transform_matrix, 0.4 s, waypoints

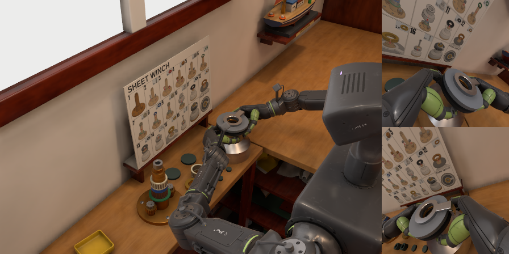R 497 -356 89, 11 88 -46, 98 -16 -7, 64, tips 11 8 124, 24 88 125, 6 86 125, -10 43 56, -22 41 51. L 506 -309 86, -13 -91 -40, -99 13 3, 65, tips 17 -5 124, 23 -86 125, 6 -84 125, -10 -43 56, -22 -41 51. Base. Camera -53 669 979, 47 -64 -61, -81 -59 0
right matrix: 0.134 0.985 0.112 0.497 0.446 -0.161 0.881 -0.356 0.885 -0.068 -0.461 0.089; gripper: 0.064; thumb: 0.011 0.008 0.124; index: 0.024 0.088 0.125; middle: 0.006 0.086 0.125; ring: -0.010 0.043 0.056; little: -0.022 0.041 0.051
left matrix: -0.030 -0.991 -0.131 0.506 -0.403 0.132 -0.905 -0.309 0.915 0.026 -0.404 0.086; gripper: 0.065; thumb: 0.017 -0.005 0.124; index: 0.023 -0.086 0.125; middle: 0.006 -0.084 0.125; ring: -0.010 -0.043 0.056; little: -0.022 -0.041 0.051
base: 0.000 0.000 0.000

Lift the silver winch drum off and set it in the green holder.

right matrix: 0.122 0.989 0.087 0.496 0.449 -0.133 0.884 -0.355 0.885 -0.069 -0.460 0.092; gripper: 0.065; thumb: 0.010 0.007 0.124; index: 0.024 0.091 0.125; middle: 0.007 0.088 0.125; ring: -0.010 0.043 0.055; little: -0.021 0.041 0.051
left matrix: 0.015 -0.993 -0.116 0.509 -0.404 0.100 -0.909 -0.310 0.915 0.060 -0.400 0.087; gripper: 0.066; thumb: 0.017 -0.003 0.124; index: 0.023 -0.088 0.125; middle: 0.006 -0.086 0.125; ring: -0.011 -0.042 0.056; little: -0.021 -0.041 0.051
